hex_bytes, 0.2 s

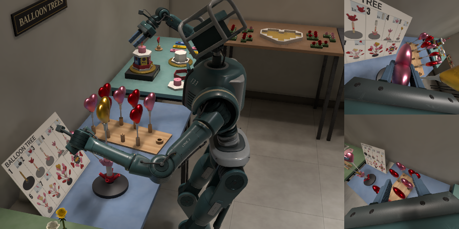R -194 731 1959, -71 62 -33, -42 0 91, 55. L -362 916 1334, -22 57 79, 67 -51 55, 36. Base. Camera 1217, 0 51 86, 100 -1 0

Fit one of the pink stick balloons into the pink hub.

8008008008008008008008007FF8007F47FE806AFB800800800
